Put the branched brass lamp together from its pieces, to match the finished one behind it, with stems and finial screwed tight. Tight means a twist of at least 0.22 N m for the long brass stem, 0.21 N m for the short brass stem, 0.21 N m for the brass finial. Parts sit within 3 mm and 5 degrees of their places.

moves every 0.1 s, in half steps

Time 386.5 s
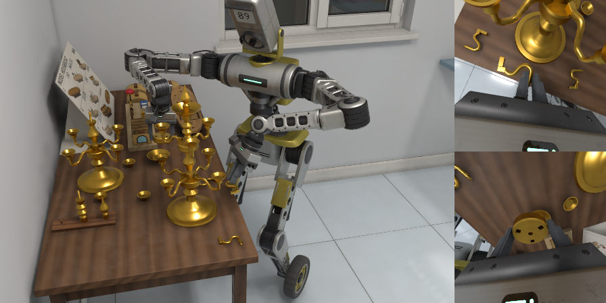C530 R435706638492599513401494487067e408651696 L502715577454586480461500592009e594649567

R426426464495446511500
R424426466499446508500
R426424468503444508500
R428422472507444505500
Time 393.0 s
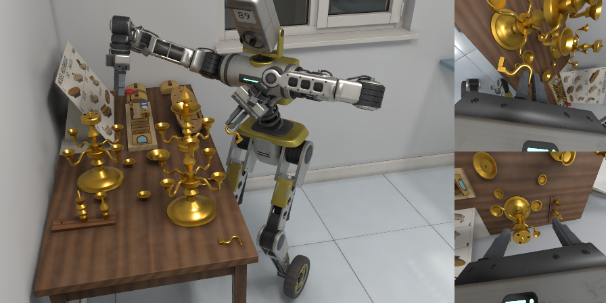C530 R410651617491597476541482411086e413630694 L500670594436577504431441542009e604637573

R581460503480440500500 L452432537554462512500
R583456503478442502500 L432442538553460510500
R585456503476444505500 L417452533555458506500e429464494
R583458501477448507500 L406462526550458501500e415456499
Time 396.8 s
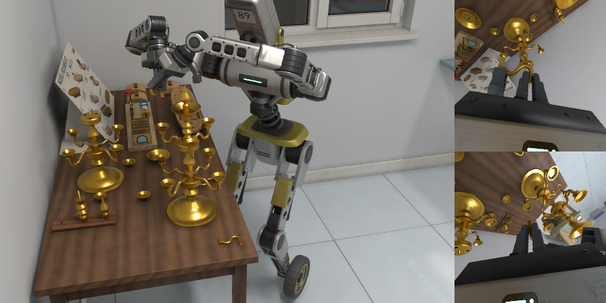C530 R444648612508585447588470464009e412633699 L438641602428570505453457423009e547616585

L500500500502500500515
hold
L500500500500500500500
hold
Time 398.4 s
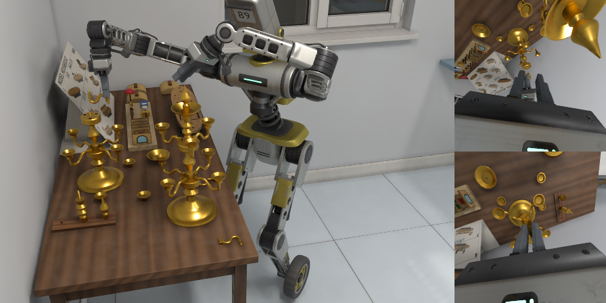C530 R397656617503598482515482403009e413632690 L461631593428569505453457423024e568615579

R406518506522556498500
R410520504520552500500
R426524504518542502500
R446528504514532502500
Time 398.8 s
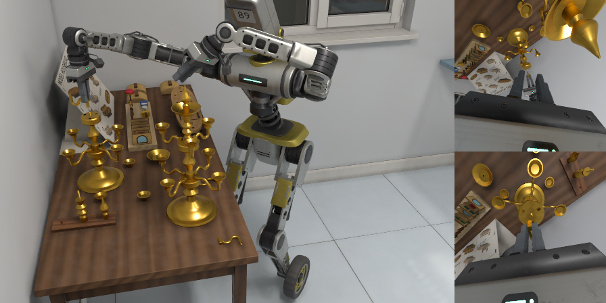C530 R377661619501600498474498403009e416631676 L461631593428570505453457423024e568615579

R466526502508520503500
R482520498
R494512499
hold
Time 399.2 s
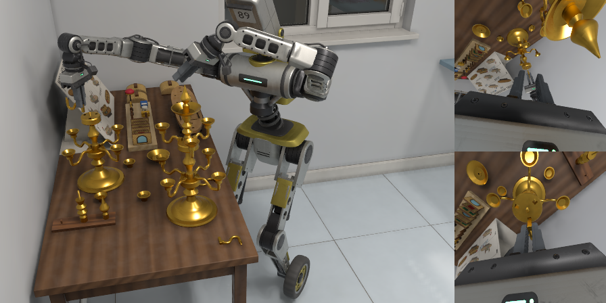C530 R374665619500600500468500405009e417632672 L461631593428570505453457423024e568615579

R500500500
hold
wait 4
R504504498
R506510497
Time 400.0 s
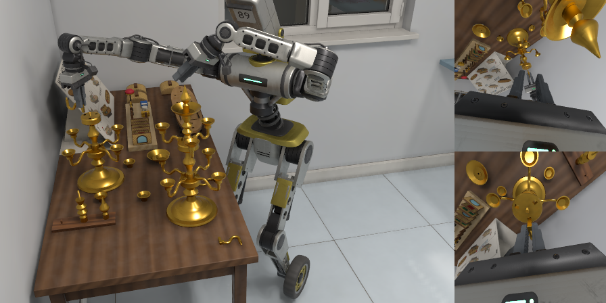C530 R374665619500600500469500405009e416632672 L461631593428570505453457423024e568615579

R504512500
R502510500
R500510500
R500512500
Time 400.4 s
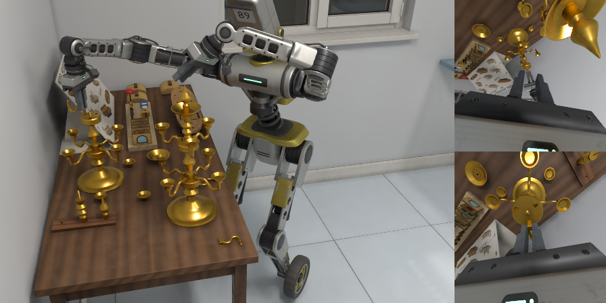C530 R374668618500600500469500405009e416633674 L461631593428570505453457423024e568615579

R500510500
hold
hold
R502514500
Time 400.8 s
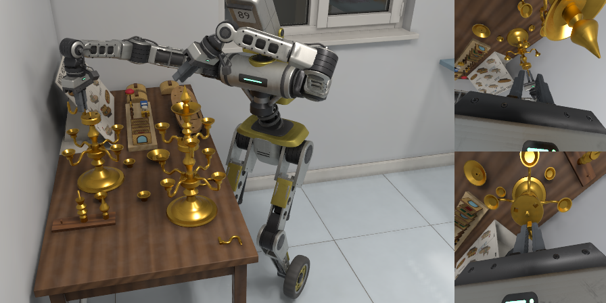C530 R374669618500600500469500405009e415634674 L461631593428570505453457423024e568615579

R500526500
R500520500
hold
hold
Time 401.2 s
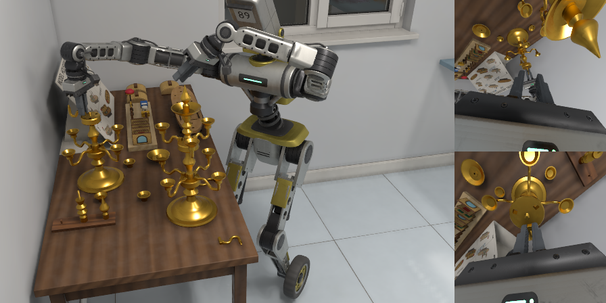C530 R374672618500600500469500405009e414636676 L461631593428570505453457423024e568615579

L500500500
R500504500500500498519 L500500500500500500509
hold
L500500500
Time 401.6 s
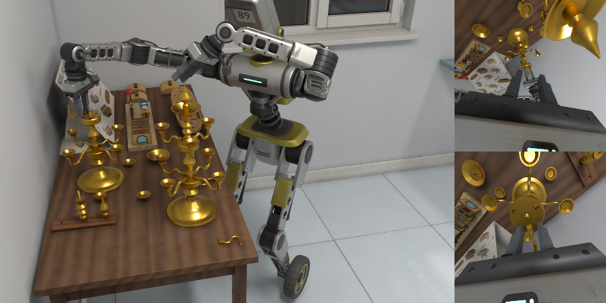C530 R374673618501600500469500405028e414636676 L461631593428570505453457423033e568615579

hold
R500498500 L500502502498502500500
R500486500 L501520506488510497500
R502472500 L501540512475520493500
R506460499500506500500 L500558522463534490500
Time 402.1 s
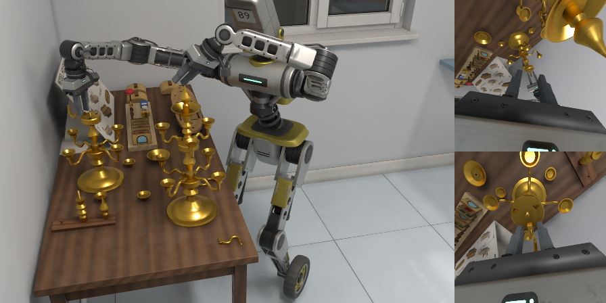C530 R374671618501600500469500405028e415635675 L461634594430571504449453428033e568615579

R512456499500516498500 L499568530454544487500
R524460497499540494500 L499570530450546485500
R536466496499564490500 L499566530450548485500
R540476498499574490500e500482516 L501560530454550485500
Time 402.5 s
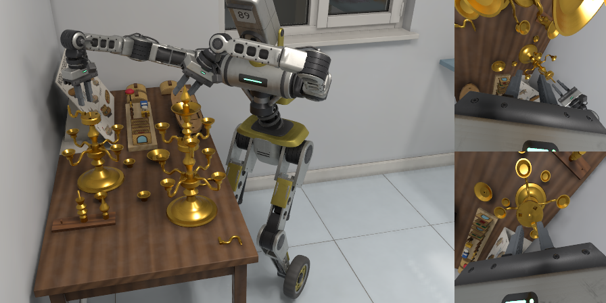C530 R379661618504600498443501418028e416631674 L461650601439579499424441473033e562616579

R540484498501576488500 L501560528456552483500
R540490496503576488500 L501558528456552483500
R540492496504576485500 L501556528458554482500
R540494498504578485500 L503554526460554480500
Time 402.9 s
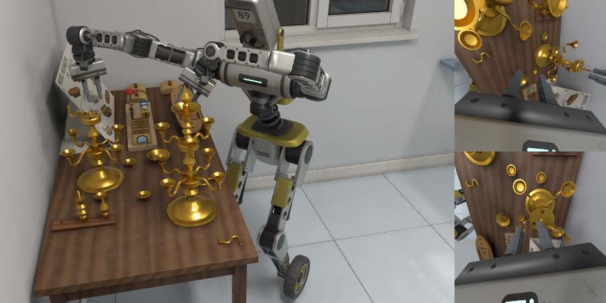C530 R388659617512599496409509461028e416629678 L461662607448585494416451523033e555618580

R540494498506578485500 L505554526461554478500e466500516
R538494496508576485500 L505554524463556478500e466502516
R536494496510574485500 L507552523465558478500
R536494496512574483500 L510554519469558477500
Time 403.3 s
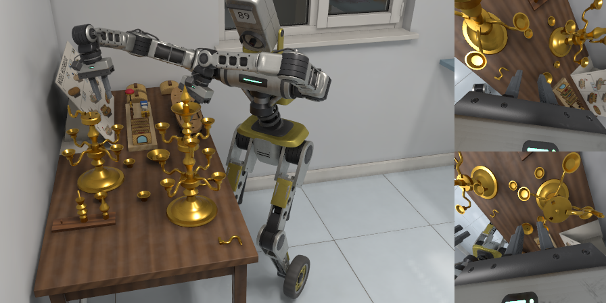C530 R396657616519598493403520516028e415629681 L462674612459591489430476567033e547619583

R536494496512576483500 L514556517471558475500
R536494496514576482500 L517556510473558473500
R536494498516574482500 L519556506475560473500
R536494496518574482500e502492516 L518556498479560472500
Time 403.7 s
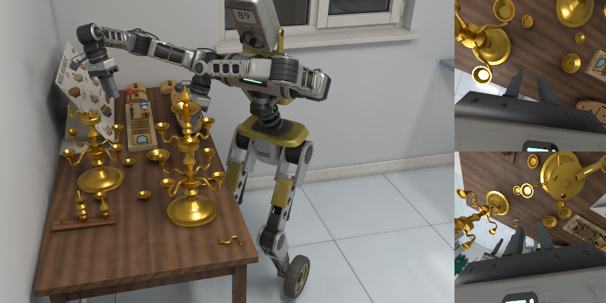C530 R403656616526596490425526561028e415629684 L465685615471595486458501591033e541623585

R536494496518572482500 L517558494481560472500
R536494496520572480500 L515558490483560472500
R536496496522572479500 L515560490485562469500
R538494496522572479500 L515560488489562469500
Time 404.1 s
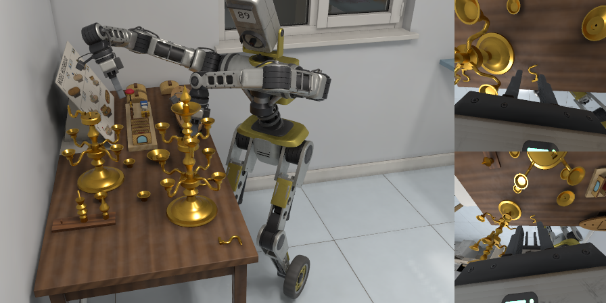C530 R412655615534593488478521595028e415628686 L469699613486597482511519598033e536629585

R538494498524570479500 L515562488491560469500
R538494498526570479500 L513564487494560466500
R540494496528570479500 L511564487496562466500
R542496495528570477500e504488514 L511564487499558470500
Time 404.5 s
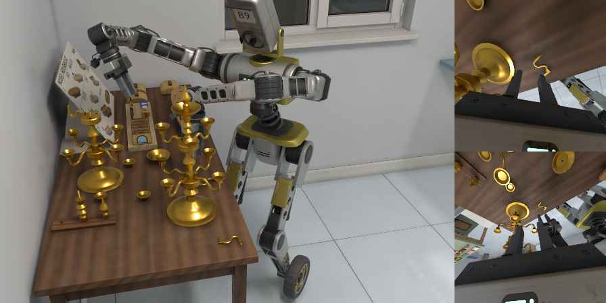C530 R420653614541590485531502595028e415627689 L472713610502598480557515581033e530637586

R544498495528568477500 L511562489499552474500
R542500495528562479500 L509554491500544478500
R540506494528556479500 L505544493502534482500
R532512495520542484500 L503530494501522488500
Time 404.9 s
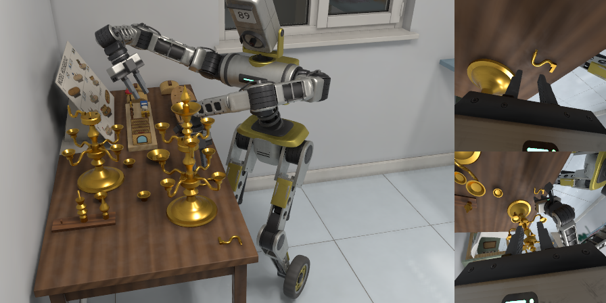C530 R428654613546587483566479572028e415625691 L474723608511597478580504560033e526645588

R524514495513526491500 L504520498501514494500
R514510498
L500502500
R500500500500500500500
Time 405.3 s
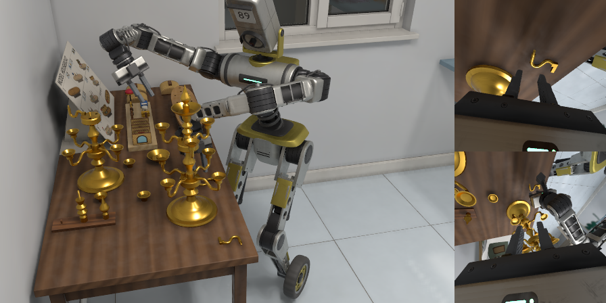C530 R433656612549585482575469558028e415626692 L474727608514597478585500553033e525647588

hold
hold
L497514506500500500488
L492530515
L490544517
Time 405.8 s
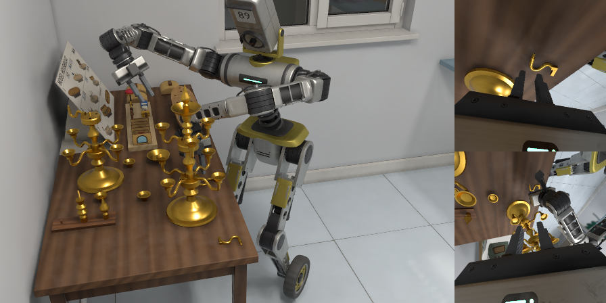C530 R433656612549585482575469558028e415626692 L473730609514597478585500553021e524649589

L489548513498498500500
L495542507
L500532502
L502518498
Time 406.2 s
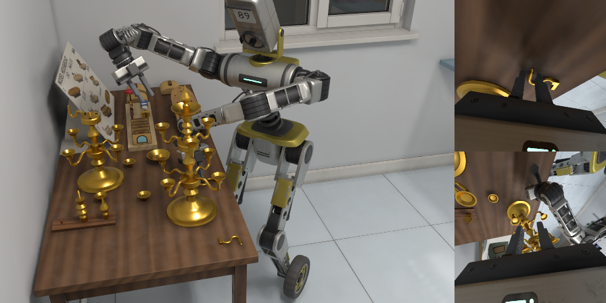C530 R433656612549585482575469558028e415626692 L472739611514596478585500553021e521654592

hold
hold
hold
L500498500500500500479
hold
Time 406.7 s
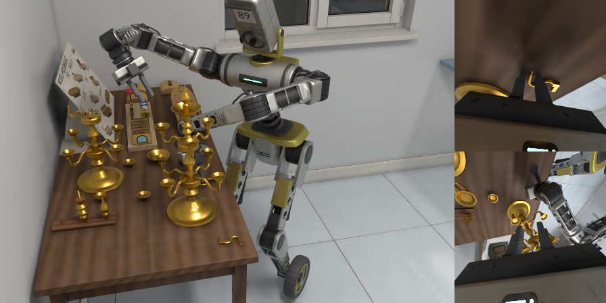C530 R433656612549585482575469558028e415626692 L472739611514596478585500553010e521655592

L500500500
hold
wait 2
R502514496506500501500 L500488500
R505528489513500507500 L498474502500498502500
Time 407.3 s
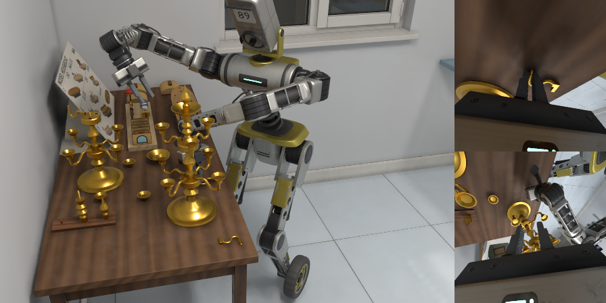C530 R433658612548586485575468557028e415626691 L472738611514597478585500553009e521654591

R504534485523500512500 L496460502497490510500
R504534485532500517500 L496450504494480519500e515450490
R503532488534500518500 L494434505491470531500e521440488
R501528490532500519500 L494424505492462541500e530438483
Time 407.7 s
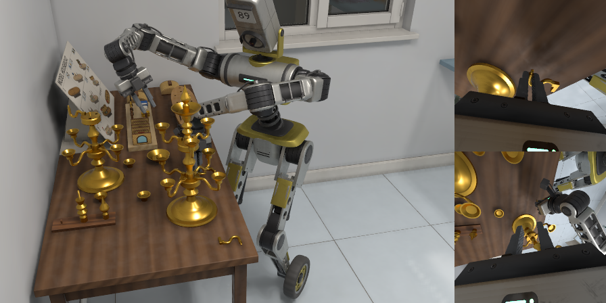C530 R434665609537593505579465550028e419622679 L471726612500597474572518567009e524645589

R502526496526500515500 L492422503495458545500
R504524500519500512500 L492426501497458547500
R502520504511500509500 L490428501499458546500
R502514502 L486430502503460548500
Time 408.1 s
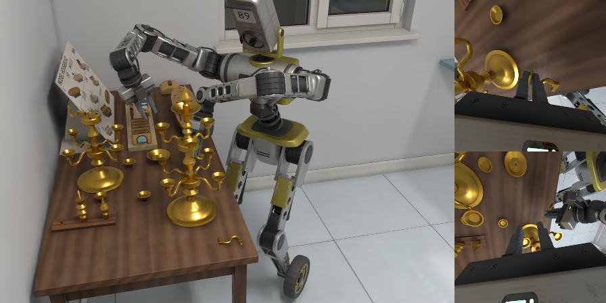C530 R434669609530594516582466546028e422621672 L469710612476592469538539584009e532633586

R502506502 L482430500507460547500
L475430497509460547500
L467432494511458549500
L457436491513460549500
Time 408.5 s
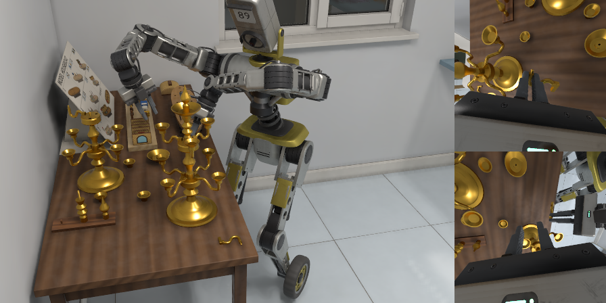C530 R434670609530594516582466546028e422621672 L464697612456583465502540592009e538627584

L444442484518462550500
L435448477520464550500
L434458467521466548500
L438466463521472544500e499520492
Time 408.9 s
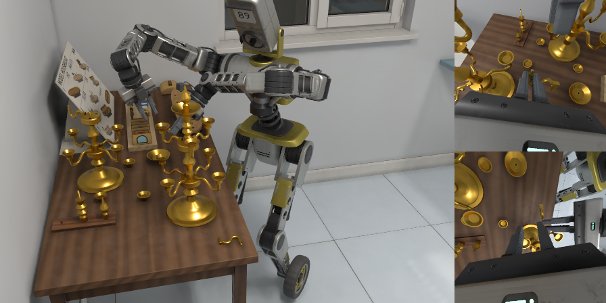C530 R434670609530594516582466546028e422621672 L450685606437567461462517591009e538630583

L450468463518478536500
L464470468513484529500
L480476480510492519500
L489482489505496510500
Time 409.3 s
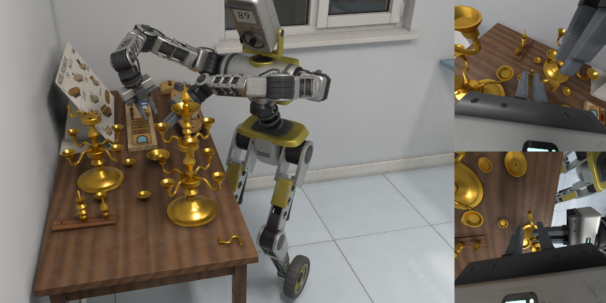C530 R434670609530594516582466546028e422621672 L443679600429559460452502588009e539633581

L496490496502498504500
hold
hold
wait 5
R498502498
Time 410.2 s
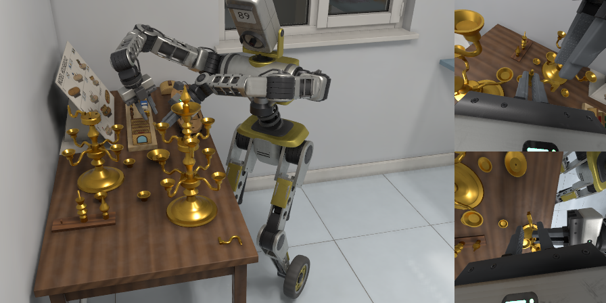C530 R434670609530594516582466546028e422621672 L442678600429558460451500587009e539633580

hold
R500500500
hold
R500500502
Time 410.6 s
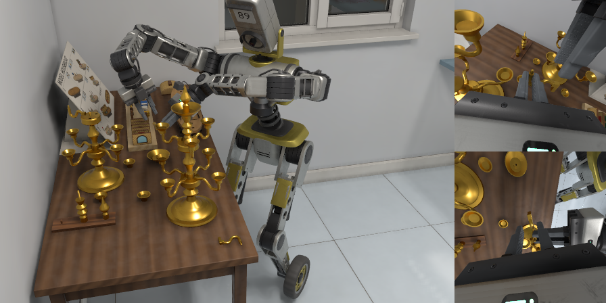C530 R434670609530594516582466546028e422621672 L442678600429558460451500587009e539633580

R501510506
R503522510
R507534513
R509538513
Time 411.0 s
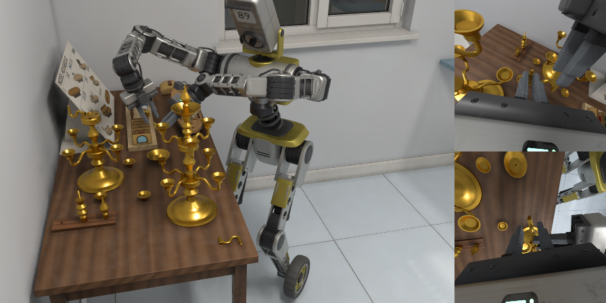C530 R435675611530594516582466546028e420623674 L442678600429558460451500587009e539633580

R507534511
R507524505
R504512502
R502504500
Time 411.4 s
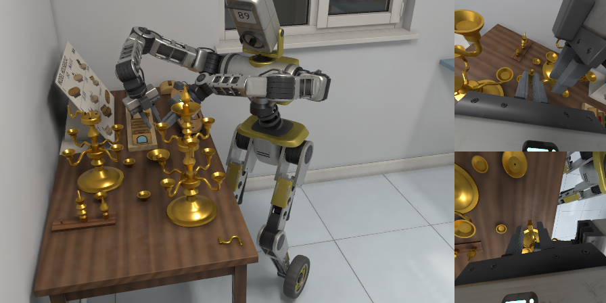C530 R436680612530594516582466546028e419624675 L442678600429558460451500587009e539633580

hold
hold
R500500500500500500472
hold
hold
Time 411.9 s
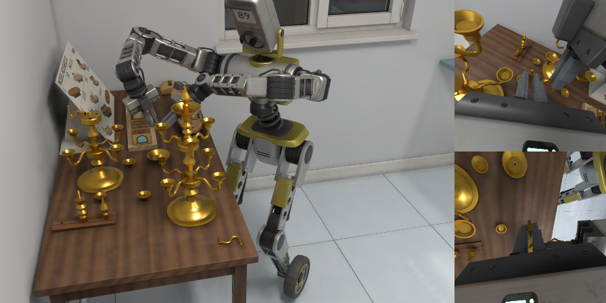C530 R436680612530594516582466546009e419625675 L442678600429558460451500587009e539633580

hold
hold
hold
L500500500500500500515
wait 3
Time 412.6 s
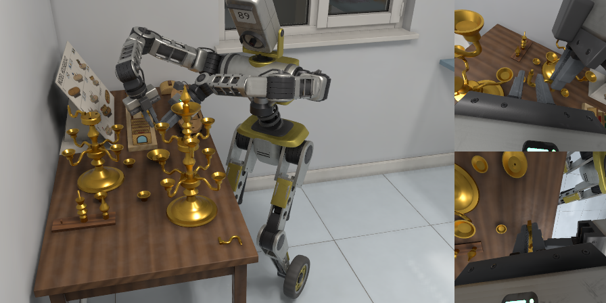C530 R436680612530594516582466546009e419625675 L442678600429558460451500587024e539633580

R488494497e504492500 L509494505
R467486492498502502500 L524482514
R441478490497506508500 L530474517
R417470491496512515500 L528476515
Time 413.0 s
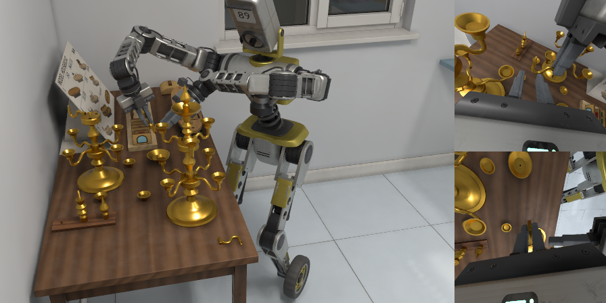C530 R432678611529595515583468545009e420623675 L446676602429558460451500587024e542631580

R403462493496516519500 L523482512
R397460495496518523500 L519484510
R397462497494518523500 L517486508
R397462497492518523500 L517488510
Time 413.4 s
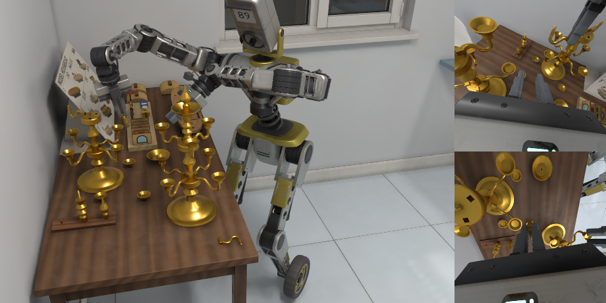C530 R411670610517598510592481536009e421622674 L450672604429558460451500587024e544628580

R399464497494518521500 L513490509
R405468496494516519500
R419480497494512515500
R436496499495510513500
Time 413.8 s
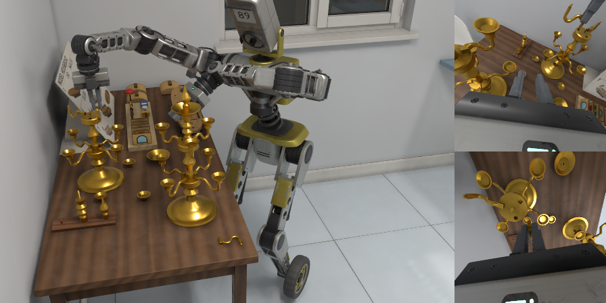C530 R390663609504600503597495524009e423622668 L453670605429558460451500587024e545627580

R458508499
R478512498498502504500 L500500500
R492512499
hold
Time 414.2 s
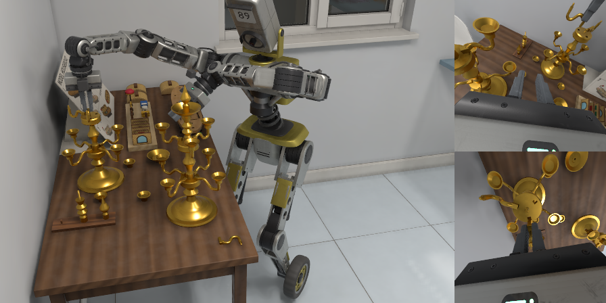C530 R382665609499600502598500521009e423624666 L453670605429558460451500587024e545627580

hold
hold
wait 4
R500504502
R499508506502502500500
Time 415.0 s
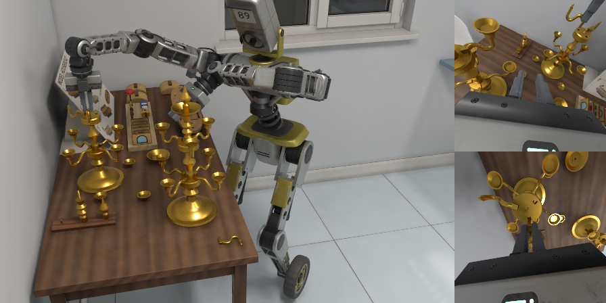C530 R382665609499600502598500521009e422625667 L453670605429558460451500587024e545627580

R498510504
R500510502
R500512500
R500512500
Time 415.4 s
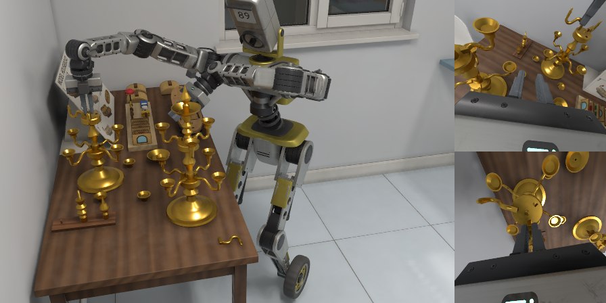C530 R382667610499600502598500520009e422625668 L453670605429558460451500587024e545627580

hold
R500502500
hold
hold
R500514500
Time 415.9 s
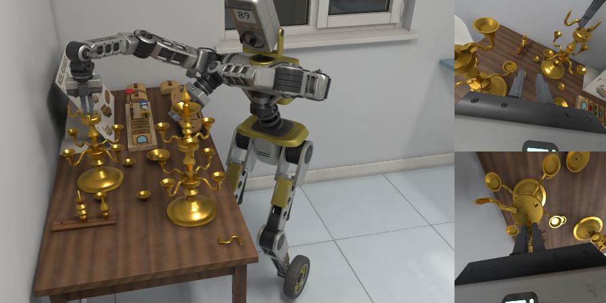C530 R382669610499600502598500520009e421625668 L453670605429558460451500587024e545627580

R500526500
R500520500
hold
R500504500
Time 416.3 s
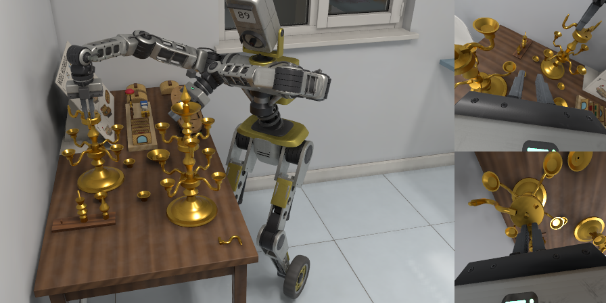C530 R382672610499600502598500520009e420626669 L453670605429558460451500587024e545627580

hold
R500504500500500498519 L500500500500500500509
hold
hold
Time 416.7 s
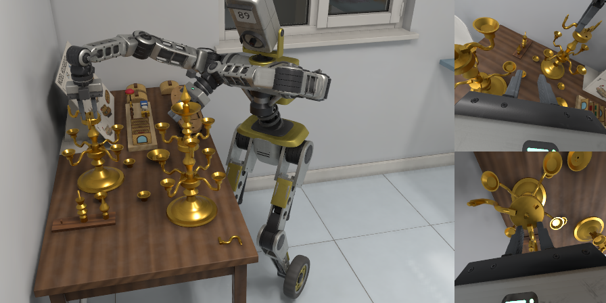C530 R382672610500600502598499520028e420627669 L453670605429558460451500587033e545627580

hold
R500498500 L502496498
R500486500 L513486487
R502472500 L525468473
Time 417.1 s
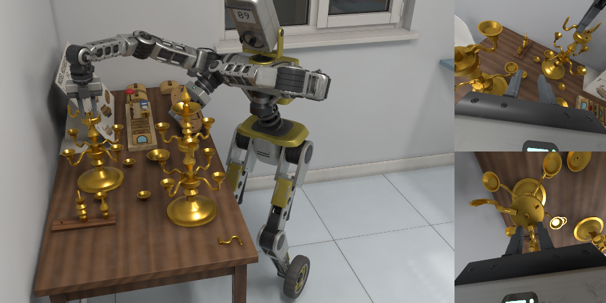C530 R382671610500600502598499520028e421626669 L454668603429558460451500587033e546627579

R514458500500498498500 L538440464502498500500e559472488
R530456501499496494500 L546418461506496499500e571466490
R567470507500490482500 L550410462516492498500e574470492
R602492511500482468500 L554414462524488497500
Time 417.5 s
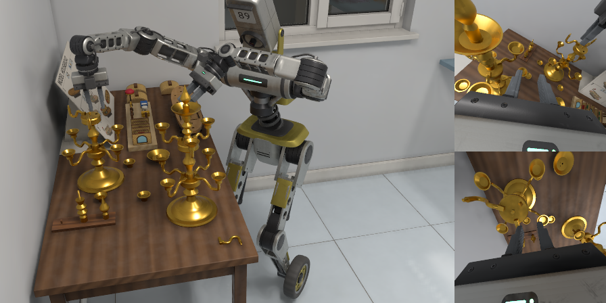C530 R392663611509600502596490526028e422623670 L464651595431561462447493585033e561621577

R618510513498478460500 L560418459528486497500
R620520513497476454500 L568426456530484497500
R622522513495474450500 L577444451534482498500
R622522513493476451500 L585464446536482498500
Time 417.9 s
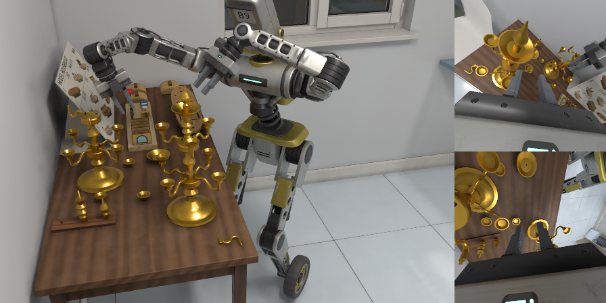C530 R418667613541591504582462543028e417626679 L480637585436570470438475574033e576620575

R620522513491478451500 L588490440536480496500
R618520513489480451500 L586516438536478494500
R610522512487482457500 L575544435535476492500e567540491
R598524509488486463500 L563566437535476492500e560542493
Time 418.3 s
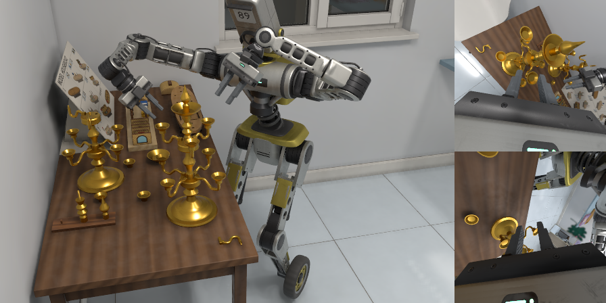C530 R442672616567574505559443557028e413633685 L497642572443580480426460554033e591628572

R575524508491492475500 L552582440533476490500
R551522504494496485500 L540590443531476487500
R524512501 L528596447526476483500
L521600449524476481500
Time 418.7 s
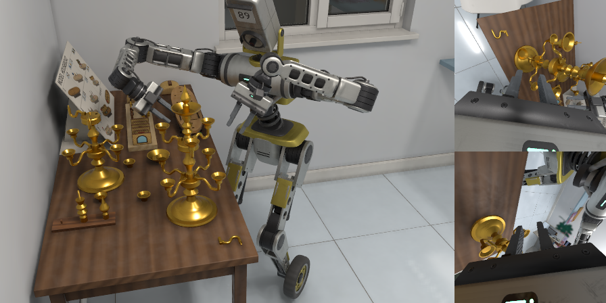C530 R451675617573568505552440561028e411637687 L505661560454588489414459531033e598637571

R500502500 L515602450520476482500
L513604452518476480500
L509604455514476476500
L505604455512476477500
